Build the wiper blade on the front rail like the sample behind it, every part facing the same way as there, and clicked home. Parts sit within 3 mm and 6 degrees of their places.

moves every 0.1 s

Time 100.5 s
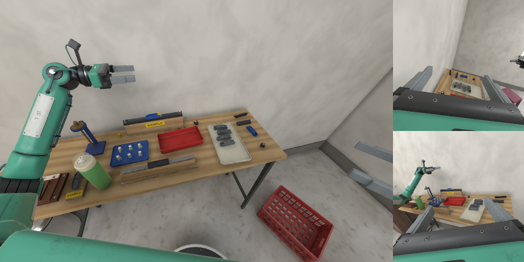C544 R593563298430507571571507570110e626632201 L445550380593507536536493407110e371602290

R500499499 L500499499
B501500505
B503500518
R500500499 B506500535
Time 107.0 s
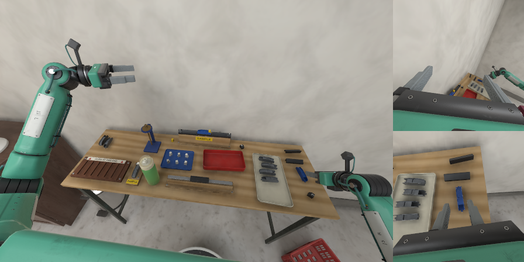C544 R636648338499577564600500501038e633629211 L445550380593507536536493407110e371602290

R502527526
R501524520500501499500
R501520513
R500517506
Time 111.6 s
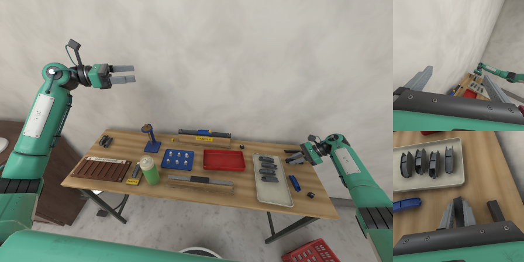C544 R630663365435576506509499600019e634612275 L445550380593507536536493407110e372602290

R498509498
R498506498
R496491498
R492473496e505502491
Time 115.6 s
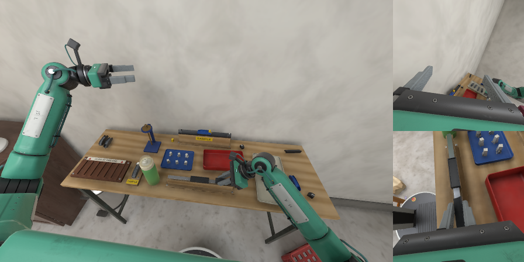C544 R528649327436576507510499599019e613640251 L445550380593507536536493407110e371602289

hold
R511500497
R522497496e512496491
R536497495e520492485
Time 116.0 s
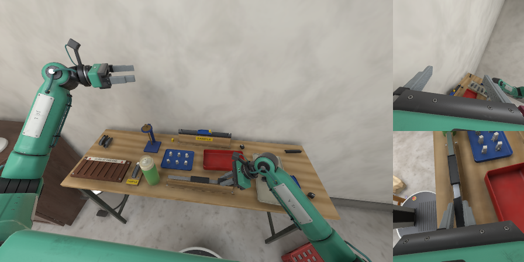C544 R532649326436576507510500599019e616640248 L445550380593507536536493407110e371602289

R544497494e525488482
R542499494e525488482
R532499495
R518503497
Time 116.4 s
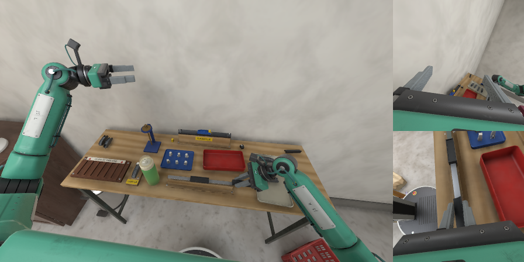C544 R548649324436576507510500599019e625635242 L445550380593507536536493407110e371602289

R506505498500500500500
R498504499
R495501500
R492499500
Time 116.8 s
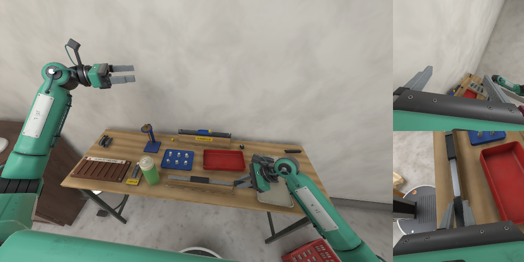C544 R549650324436576506510500600019e626635241 L445550380593507536536493407110e371602289

R491499500
R494499500
hold
R500499499
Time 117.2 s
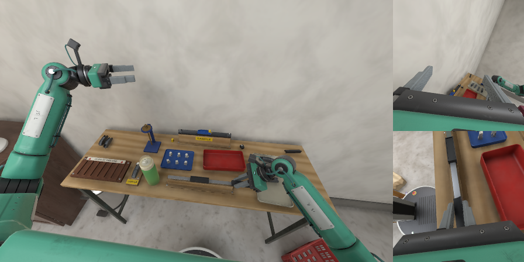C544 R546650324436576506510500599019e624636242 L445550380593507536536493407110e371602289

hold
R498500499
R485499501
R471499503
R462499504e474512518
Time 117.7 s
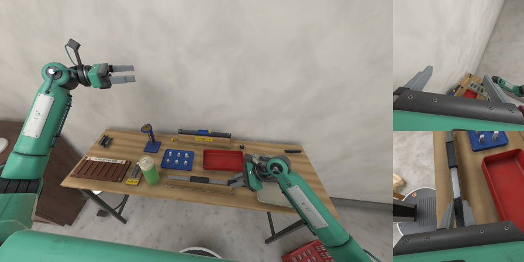C544 R540650325436576506510500600019e621637245 L445550380593507536536493407110e371602289

R461499504e472512517
R463499503e474510516
R468499502e478508515
R476499502
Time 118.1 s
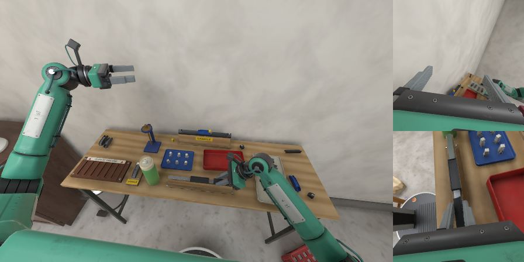C544 R525650327436576506510500599019e610642251 L445550380593507536536493407110e371602289

R484499501
R492499500
hold
hold
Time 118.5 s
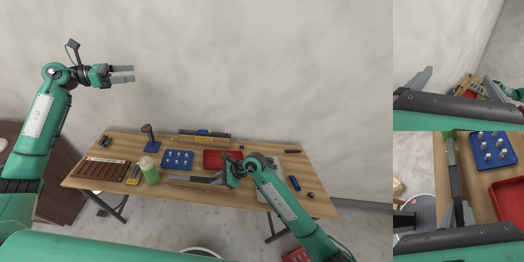C544 R521650327436577506510500599019e607642253 L445550380593507536536493407110e371602289

hold
R500499499500500500500
hold
hold
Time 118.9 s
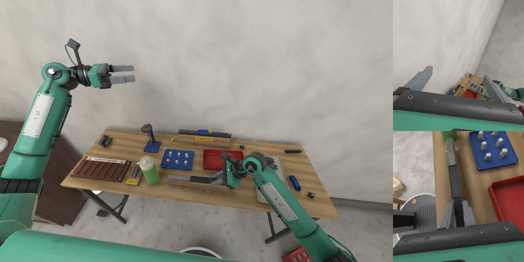C544 R521650327436577506510500599019e608642253 L445550380593507536536493407110e371602289

hold
R501499499
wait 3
R500499499500500500519
hold
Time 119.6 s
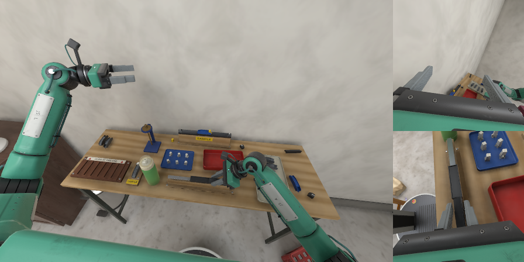C544 R521650327436577506510500599035e608642253 L445550380593507536536493407110e371602289

hold
hold
hold
R500488499500500501500
R500471500
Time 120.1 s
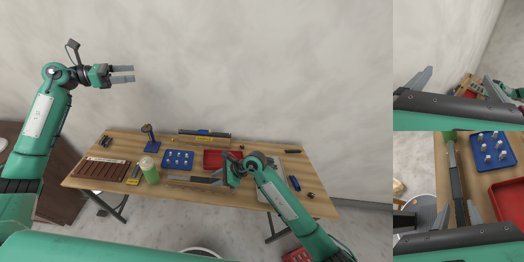C544 R521647327436576506510500599038e608642254 L445550380593507536536493407110e371602289

R510466512501506500500
R528475527500515499500e505494510
R542488538499521499500e508495504
R548498543499524498500e509495501
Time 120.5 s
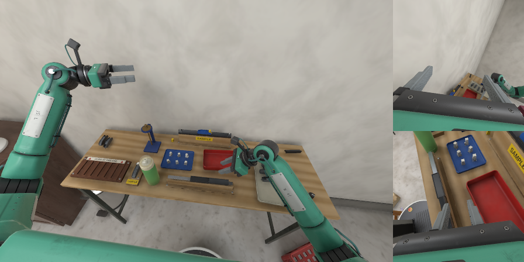C544 R533638339440577520532501595038e610640258 L445550380593507536536493407110e371602289

R549504544500524498500e508495502
R549505544500524498500e505496503
R549506543499524498500e503496506
R549506543499525498500e501496508
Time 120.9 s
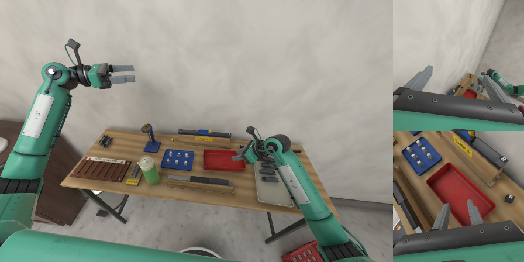C544 R552640358451579537562501578038e613638259 L445550380593507536536493407110e371602289

R550507543499525498500e500496511
R550506542499524498500e498495514
R545505537499522498500
R537504531500519498500
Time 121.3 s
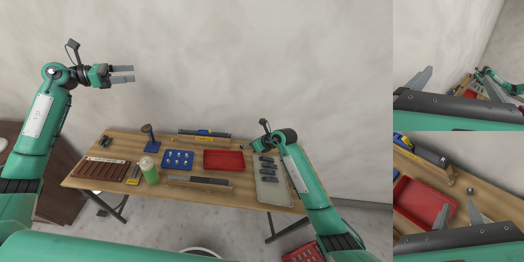C544 R571643375467581549584501554038e612636264 L445550380593507536536493407110e371602289

R524503520500512499500
R511501508500505499500
hold
R500499499
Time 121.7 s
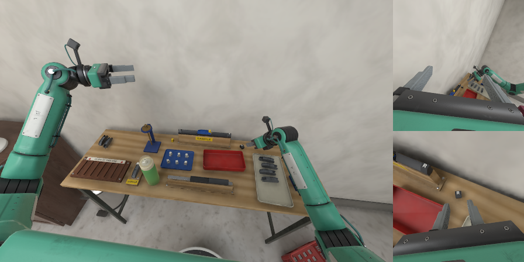C544 R576643379472581552588500548038e612635266 L445550380593507536536493407110e371602289

hold
hold
R494512509500502500500
R488525519500503500500
R486532522500503500500
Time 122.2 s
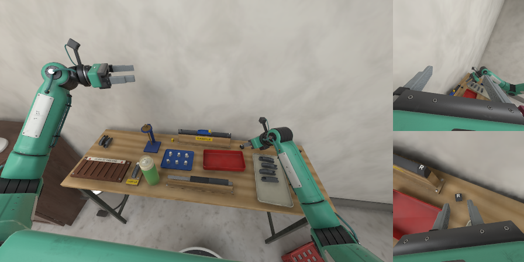C544 R573648383473581552589500546038e609635269 L445550380593507536536493407110e371602289

R489530519e480505510
R493525511501502500500
R497519505
R500516501
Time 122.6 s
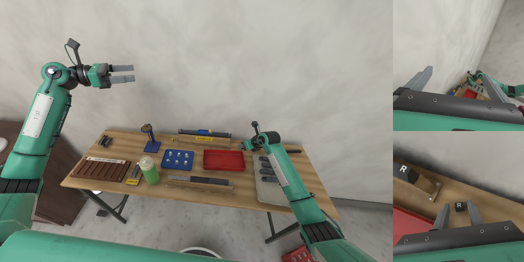C544 R569659389474581553590500544038e603637270 L445550380593507536536493407110e371602289

R501515500
R501510499
hold
hold
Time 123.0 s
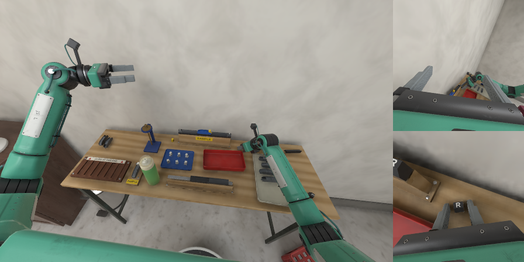C544 R570662390474580554590500544038e603638270 L445550380593507536536493407110e371602289

hold
R501497499
R501491499
R501488499
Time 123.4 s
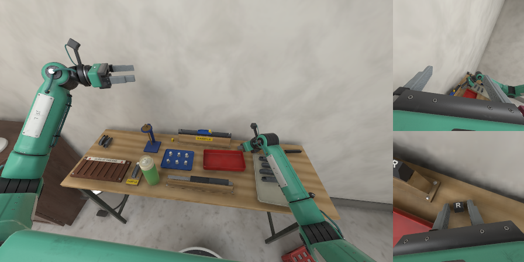C544 R570661389474581553590500543038e603637270 L445550380593507536536493407110e371602289

R501491498
hold
hold
hold
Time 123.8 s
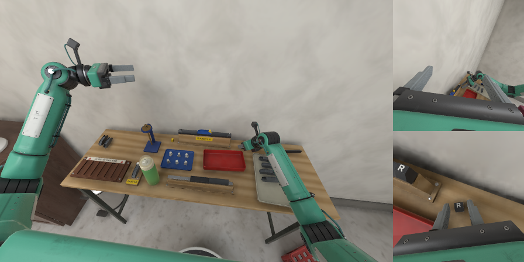C544 R570659389474581553590500543038e603637270 L445550380593507536536493407110e371602289

R500499500500500500462
hold
hold
hold
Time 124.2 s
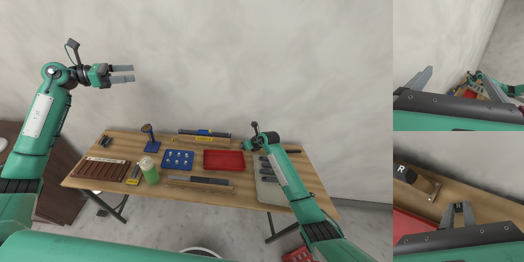C544 R570659389474581553590500543019e603637271 L445550380593507536536493407110e371602289

R501496499
R501479499
R500461497500501500500e502493510
R497452487500504500500e501496505
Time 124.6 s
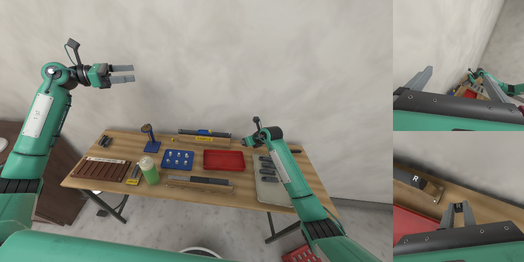C544 R569649388475581554591500542019e604635272 L445550380593507536536493407110e371602289

R492456474500508500500e499502496
R487471458500510500500e498511482
R482486445500512500500e495518469
R480496438500513500500e499518462
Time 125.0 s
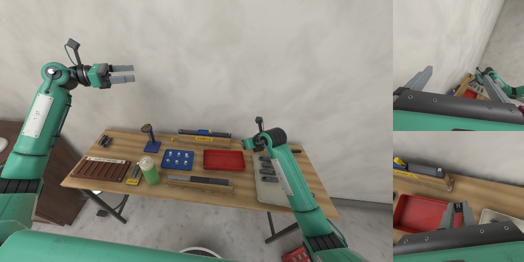C544 R564638370484580557596500528019e604639265 L445550380593507535536493407110e371602289

R480499436500513500500e510510464
R481500436499512500500e526499470
R481500437499512500500e534490478
R481500442499511500500e542479492
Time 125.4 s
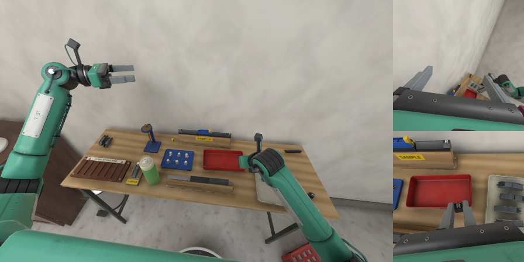C544 R556638345494580559599500510019e613640252 L445550380593507535536493407110e371602289

R482500447500510500500e554460513
R484501451500510500500e558443533
R487504454499509501500e548436545
R488506457499508501500e531436553
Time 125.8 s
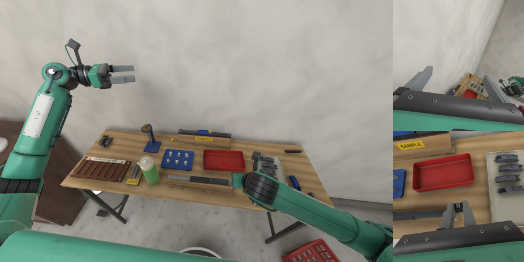C544 R549639325502580560600500497019e633621263 L445550380593507536536493407110e371602289

R490510464498507500500e516443554
R493516476499506500500e504450549
R497517488499504500500e499464535
R501510495e499481517
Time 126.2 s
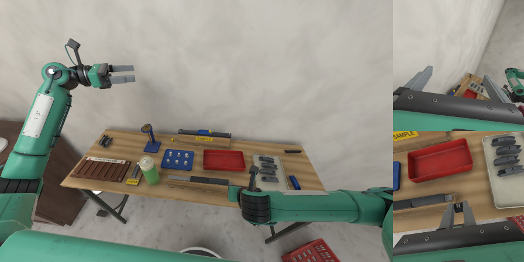C544 R547645317506580560599500490019e636601281 L445550380593507536536493407110e371602289

hold
hold
hold
R501501509
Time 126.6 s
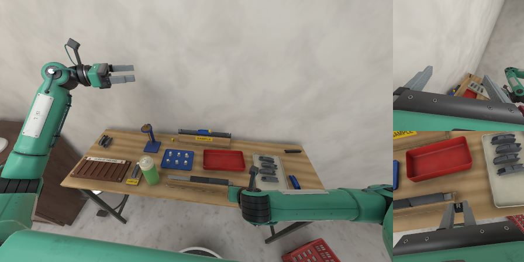C544 R547645317506580559599500490019e636600283 L445550380593507536536493407110e371602289

R502503518
R502503520
R499502516
R495500509
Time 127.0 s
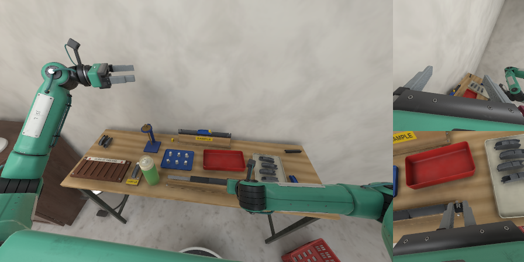C544 R547646325506580559599500490019e636598284 L445550380593507536536493407110e371602289

R492499503
R493499500
hold
hold
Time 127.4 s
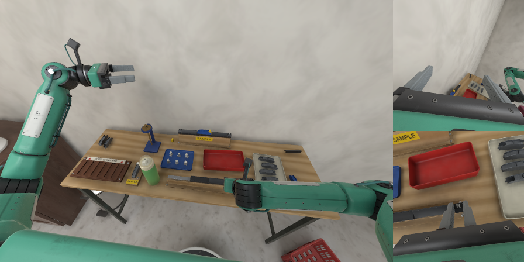C544 R545646325506580559599500490019e634600286 L445550380593507536536493407110e371602289

hold
R495499499
R490500500
R492503500
R497506500e497500503
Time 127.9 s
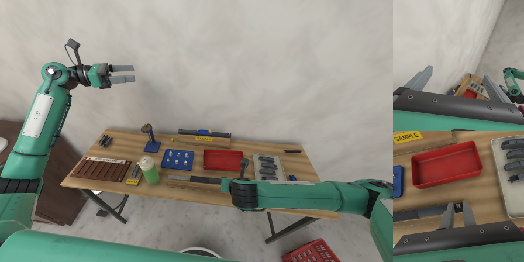C544 R542646325506580559599500490019e631601287 L445550380593507536536493407110e371602289

R500508499
R500511499
R500513499
R500512499
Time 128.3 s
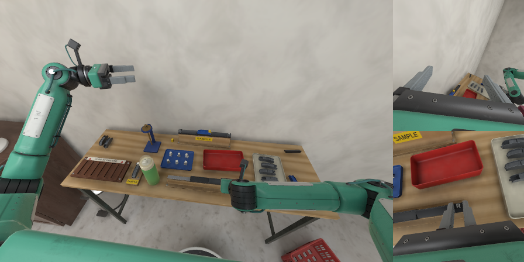C544 R542648326506579560599500489019e631601288 L445550380593507536536493407110e371602290

R500512499
hold
R500509499
R500505499
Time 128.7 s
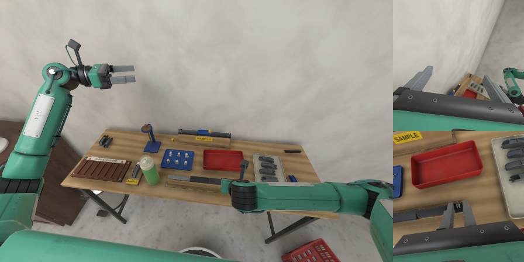C544 R542648326506579561599500489019e631601288 L445550380593507536536493407110e371602290

R500502499
R499500499
R499499499
hold
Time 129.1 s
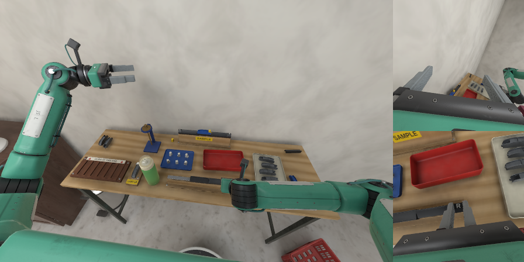C544 R542648325506580559599500489019e631601287 L445550380593507536536493407110e371602289

hold
hold
R500499499500500500500
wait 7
R500499499500500500519 L501499499500500500460
L501499499500500500460
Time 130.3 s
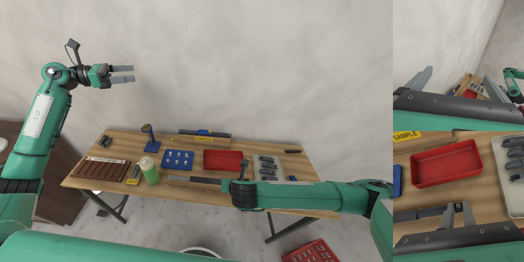C544 R542648325506581559599500490025e631601287 L445550380593507536536493407104e371602289

L501499498500500500460
R501500499 L500499498500500500460
L501499498500500500460
L501499499
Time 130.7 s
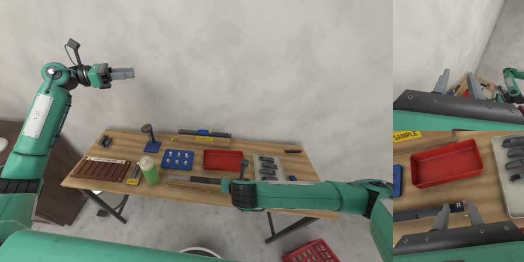C544 R542648325506581559599500490038e631601287 L445550380593507536536493407030e371602289

hold
R501488500 L500509488
R502471501500501500500 L499525472500499502500
R515468510501507500500 L498538458500498503500
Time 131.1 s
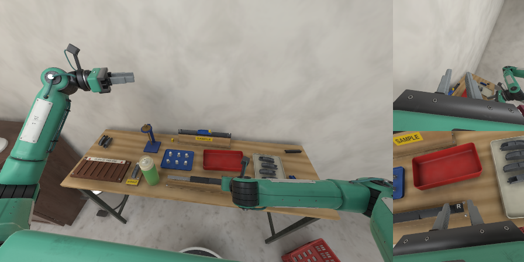C544 R542643326506581559599500489038e631599288 L445555375593508536537493407030e369604283

R535479522502516499500 L497542453500498503500
R551494532502523499500e516487491 L498545452499497504500
R555502535502526499500 L499546453498496506500e489513441
R556506535502526499500 L499547453497495507500
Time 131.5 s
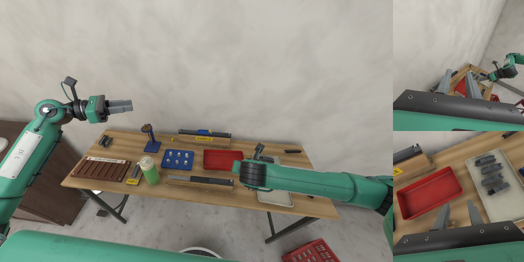C544 R559638338524579556592500461038e637594286 L443574356590513541542494409030e362610258

R554507533502525498500 L497547454496494509500
R554508532503525498500e505490500 L497548453495492511500
R553507533503526498500e503486506 L496548453494490513500
R554507533502525498500e500482510 L495550456493488514500
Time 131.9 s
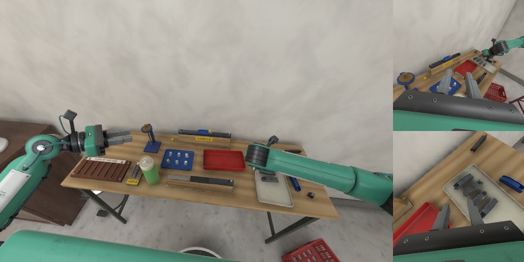C544 R581641353544577546572500431038e640590285 L442594337581529550554495416030e360611231

R553508532501525498500e497486511 L495553460492487515500e504495445
R553507532502525497500e493493511 L495557466490486516500e508498455
R552508531501525497500e490494515 L494562473489485516500
R551507531501525497500e487491518 L494564481488485515500
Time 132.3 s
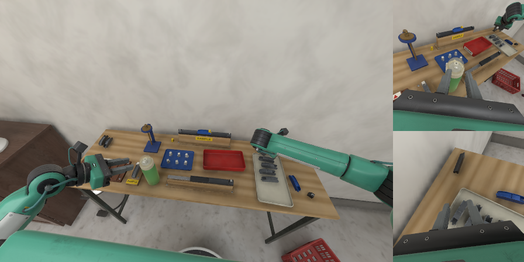C544 R603645367560575528543500410038e637586290 L439618323561553559570498429030e364611211

R551507532501525497500e483496519 L494566488488486513500
R547506529501523498500e480502519 L495559494490488511500
R541506525501521498500e478504519 L496548497492491509500
R527504517501514498500 L497530498495494506500
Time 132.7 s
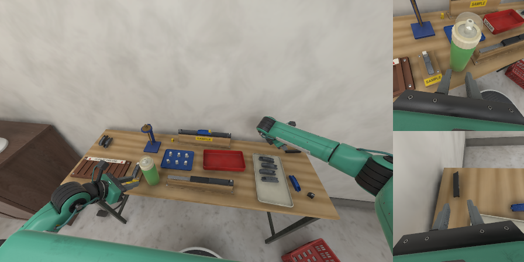C544 R623648380568573506509500400038e630585298 L438642320542569559582500442030e371618206

R511502507500506499500 L498513499
hold
hold
hold
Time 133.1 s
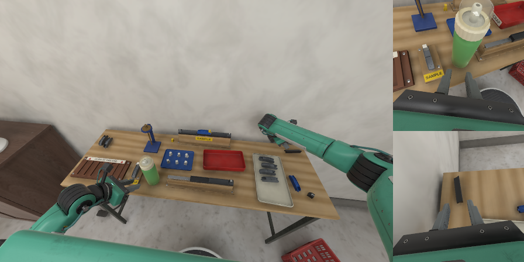C544 R626648382569572502504500400038e627585300 L437646320539572558583500444030e373619206

hold
L500499499
hold
R499499499 L500498499
hold
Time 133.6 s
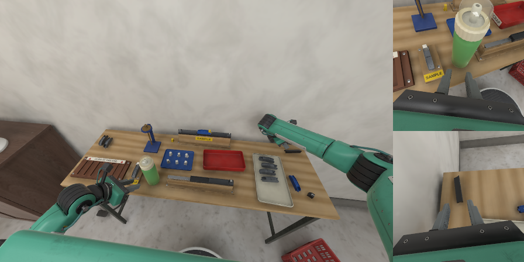C544 R626648382569572503504500400038e627586299 L437646320539572558583500444030e373619206

L500499499
hold
L501502500
L505513504499500500500
L509525508
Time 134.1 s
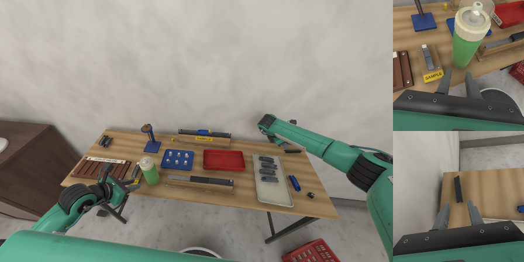C544 R625648382569572503504500400038e627586300 L438648320539572558583500444030e374621207

L511531510
L510528510
L509518510
R500499499 L508508510
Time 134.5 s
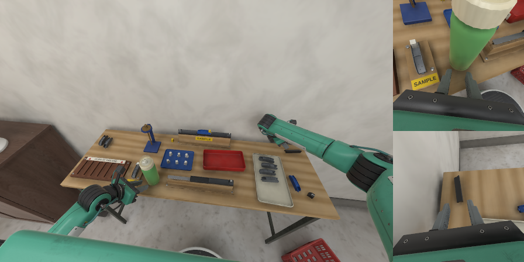C544 R625648382569572503504499400038e627586299 L442659325539572557583500444030e379628211

L506501511
L505499511
L504499511
L503500511
